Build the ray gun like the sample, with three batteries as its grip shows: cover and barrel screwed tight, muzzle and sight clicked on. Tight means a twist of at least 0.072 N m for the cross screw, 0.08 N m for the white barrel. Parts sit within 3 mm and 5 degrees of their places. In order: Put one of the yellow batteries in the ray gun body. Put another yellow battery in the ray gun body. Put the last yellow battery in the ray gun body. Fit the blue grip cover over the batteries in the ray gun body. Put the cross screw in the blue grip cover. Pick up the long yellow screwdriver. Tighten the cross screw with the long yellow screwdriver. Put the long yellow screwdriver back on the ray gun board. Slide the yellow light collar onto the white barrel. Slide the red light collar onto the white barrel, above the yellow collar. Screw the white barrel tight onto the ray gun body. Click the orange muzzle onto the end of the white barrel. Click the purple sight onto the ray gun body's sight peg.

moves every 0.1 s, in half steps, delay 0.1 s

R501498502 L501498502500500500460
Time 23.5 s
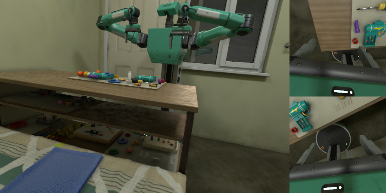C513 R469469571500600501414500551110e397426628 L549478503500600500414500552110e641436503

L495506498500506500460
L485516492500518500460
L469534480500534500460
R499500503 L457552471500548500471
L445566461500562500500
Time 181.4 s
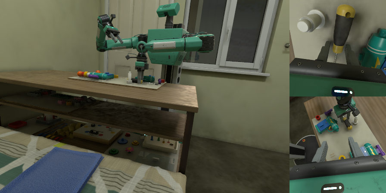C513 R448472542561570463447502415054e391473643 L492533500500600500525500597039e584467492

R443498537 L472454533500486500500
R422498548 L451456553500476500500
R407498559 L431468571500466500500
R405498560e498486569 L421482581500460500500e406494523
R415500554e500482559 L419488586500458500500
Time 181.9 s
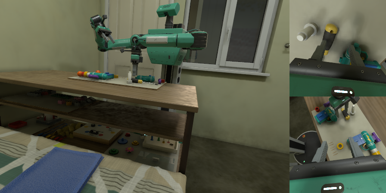C513 R427472555561570463447502415054e390471660 L477524514500600500501500600058e568464495

R434498542e501488540 L418488584500458500500
R454498529 L418488584500458500500
R475498518 L418486584498458501500
R490498507 L419488586498458501500
L425492581501462502500e414502555
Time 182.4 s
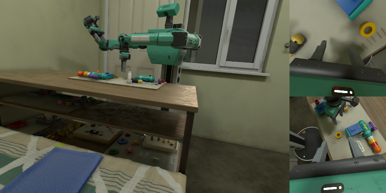C513 R416472562561570463447502415054e391469668 L455521537501600499463501593058e543464506

L434498571501466502500e424502554
L450508551500474500500e445508545
L471520531500486500500e464512530
L491520514499494503500e486510512
L500510504e496510505
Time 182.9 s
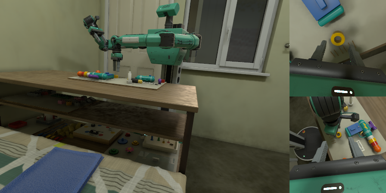C513 R416473562561570463447502415054e391470667 L443525549501600500445500584058e530466516

hold
L503498501
hold
L501502497
L500514496
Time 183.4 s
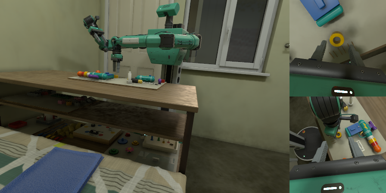C513 R416472562561570463447502415054e391469668 L443525549500600500445500584058e530466516

L502526495
L500532496
L501534497
L503528501
L503520501500500500495
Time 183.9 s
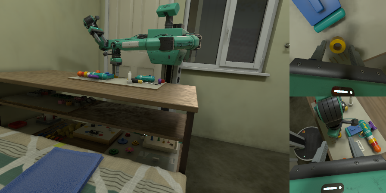C513 R416472562561570463447502415054e391469667 L443533548500600500445500584058e530471517

hold
L503500501500500500495
hold
L503498501500500500495
hold
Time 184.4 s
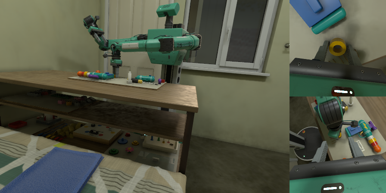C513 R416472562561570463447502415054e391469667 L443535548500600500445500584043e530472517

L503498501500500500495
hold
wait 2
L502488499500500500495
L504472498
L512452484500498500500
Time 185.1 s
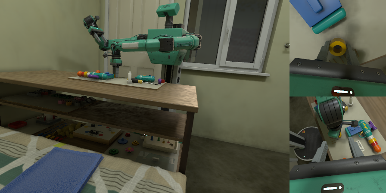C513 R416472562561570463447502415054e391469667 L443532548501600500445500584041e530471516

L528438458501492502500e527462470
L544436429500486500500e547460457
L559448406500482500500
L566460395500482500500
L568466389500480500500
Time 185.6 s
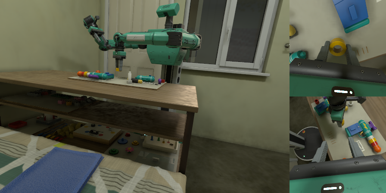C513 R416472562561570463447502415054e391469667 L454519528500600500435500576041e545463505

L568466389500480500500e576484460
L570466388500480500500e570480465
L565470393499480498500e565480472
L562476399499482498500
L549488422500486500500
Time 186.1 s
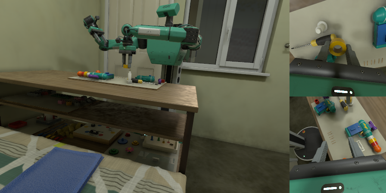C513 R416472562561570463447502415054e391470668 L471511499500600500423500564041e564458495

L533508451500490500500
L516516478
L507510492
hold
hold
